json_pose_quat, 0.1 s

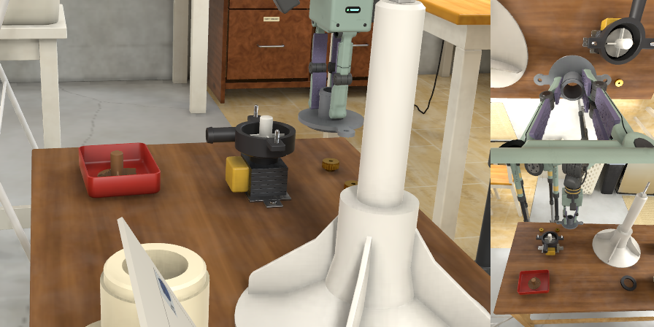R 664 108 821, 0 0 -100, -21 -98 0, 31. Camera 1211 951 1106, -42 -83 -35, -90 44 4
{"arm": {"position": [0.664, 0.108, 0.821], "rotation": [0.000, 0.994, -0.106, 0.000], "gripper": 0.031}}

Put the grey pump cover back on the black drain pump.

{"arm": {"position": [0.682, 0.054, 0.839], "rotation": [0.001, 0.994, -0.106, 0.001], "gripper": 0.021}}
